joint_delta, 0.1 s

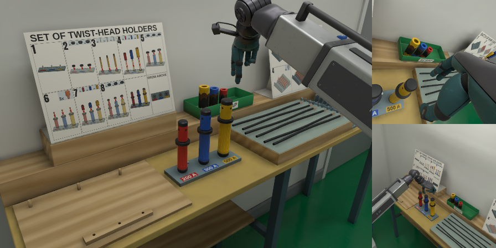R joints 9 112 106 -24 -82 38, 670 -163 314, 1 -1 -100, 64 -77 1, 59, tips 14 11 122, 24 84 123, 6 85 123, -8 30 75, -18 31 67. Torso joints 594. Base. Camera 146 581 572, 64 -64 -43, -71 -71 1

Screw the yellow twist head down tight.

R500526487501469486499t501500500i500500500m500500500r500501502l500501502 B500500500
